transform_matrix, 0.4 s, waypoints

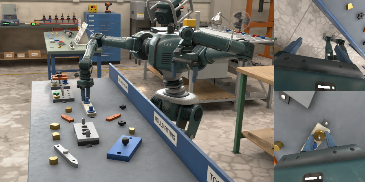R 405 -346 33, 1 0 -100, -96 -30 -1, 38. L 339 359 285, 0 0 -100, 0 -100 0, 110. Base. Camera 1603 1337 666, -67 -69 -27, -72 69 2
right matrix: 0.296 -0.955 0.011 0.405 -0.955 -0.296 0.004 -0.346 -0.001 -0.012 -1.000 0.033; gripper: 0.038
left matrix: 1.000 0.002 0.001 0.339 0.002 -1.000 -0.001 0.359 0.001 0.001 -1.000 0.285; gripper: 0.110
base: 0.000 0.000 0.000

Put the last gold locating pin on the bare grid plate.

right matrix: 0.296 -0.955 0.012 0.405 -0.955 -0.296 0.005 -0.346 -0.001 -0.013 -1.000 0.041; gripper: 0.026
